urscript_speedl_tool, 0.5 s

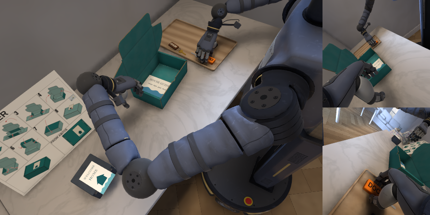R 141 789 779, -2 100 -1, -58 -2 -82, 29, tips 16 25 124, 21 69 126, 4 69 125, -13 68 122, -27 67 109. L -193 643 454, 1 100 0, -65 1 -76, 54, tips 15 -12 125, 21 -81 125, 4 -81 126, -12 -81 121, -28 -84 110. Base. Camera 811, -11 84 53, 99 13 0

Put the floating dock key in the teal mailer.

speedl(in_tool([-0.002, 0.007, -0.094, 0.00, 0.00, 0.00]), a=5) # right
rq_move(216) # right
set_thumb([0.000, 0.003, 0.000]) # right
set_index([0.000, 0.000, 0.000]) # right
set_middle([0.000, 0.000, 0.000]) # right
set_ring([0.000, 0.000, 0.000]) # right
set_little([0.000, 0.000, 0.000]) # right
speedl(in_tool([0.000, 0.000, 0.000, 0.00, 0.00, 0.00]), a=5) # left
rq_move(113) # left
set_thumb([0.000, 0.000, 0.000]) # left
set_index([0.000, 0.000, 0.000]) # left
set_middle([0.000, 0.000, 0.000]) # left
set_ring([0.000, 0.000, 0.000]) # left
set_little([0.000, 0.000, 0.000]) # left
set_base([0.000, 0.000, 0.000])
